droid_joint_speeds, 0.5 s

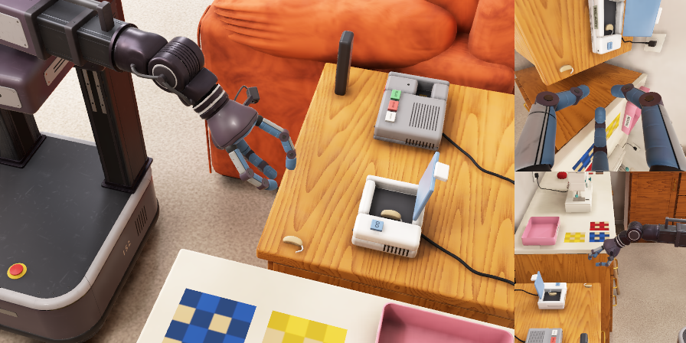R joints -79 56 53 0 -42 25, 188 717 177, 14 72 -68, 53 52 67, 38, tips 0 -27 147, 23 14 147, -23 13 147. Torso joints 484. Camera 923 915 989, -65 -21 -73, -29 96 -1

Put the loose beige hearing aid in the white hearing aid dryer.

[0.00, -0.003, -0.003, 0.00, 0.04, 0.00, 0.73, 0.000, 0.000, 0.000, 0.000, 0.000, 0.000, 0.000, 0.000, 0.000, -0.081]
